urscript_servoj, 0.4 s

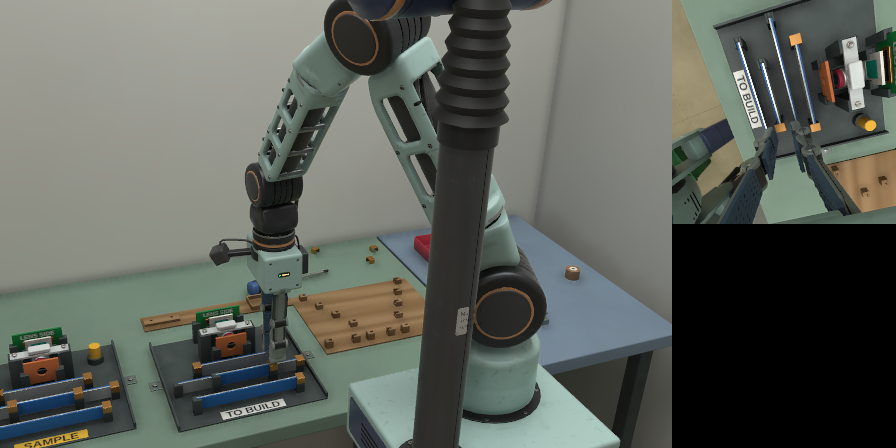R joints -68 23 -40 130 26 35 98, 333 190 80, 0 0 -100, 100 0 0, 22. Torso joints 382. Base. Camera -694 529 803, 83 -36 -43, -38 -92 3
servoj([-1.1875, 0.3964, -0.7066, 2.2701, 0.4529, 0.6121, 1.7145])
rq_move(215)
set_torso([0.382])
set_base([0.000, 0.000, 0.0000])

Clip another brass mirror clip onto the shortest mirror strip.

servoj([-0.9609, 0.4360, -0.7117, 2.1637, 0.4471, 0.6915, 1.5042])
rq_move(204)
set_base([0.000, 0.000, -0.0001])
